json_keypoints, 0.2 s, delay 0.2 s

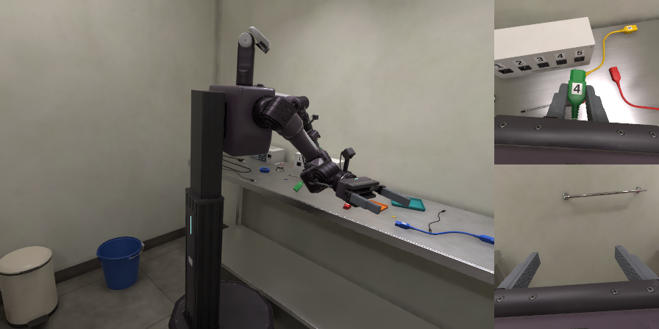R 82 -689 257, 2 -100 -7, -100 -2 2, 110. L 567 74 212, 65 4 -76, 1 -100 -4, 25. Base. Camera -545 -1058 506, 50 83 -26, 86 -50 6
{"right": {"points": [79.7, -569.2, 265.2, 147.4, -687.3, 255.3, 17.4, -690.4, 258.1]}, "left": {"points": [489.7, 69.2, 303.8, 567.5, 51.1, 211.5, 567.2, 95.9, 213.3]}, "base": [0.0, 0.0, 0.000]}

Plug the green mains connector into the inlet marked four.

{"right": {"points": [79.5, -568.8, 264.7, 147.2, -686.9, 254.9, 17.3, -690.1, 257.6]}, "left": {"points": [524.3, 71.4, 212.4, 602.7, 75.0, 121.0, 599.5, 94.8, 121.3]}, "base": [-0.2, 0.2, 0.000]}
